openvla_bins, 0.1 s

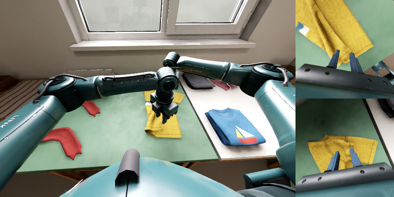R 115 -73 621, 5 43 90, 99 10 -10, 32. L 63 89 454, 2 71 70, 59 56 -58, 32. Base. Head -8 43. Camera 440, 0 -73 -68

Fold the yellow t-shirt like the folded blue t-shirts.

128 129 129 127 129 129 74 128 129 129 128 138 138 75 128 128 128 128 128
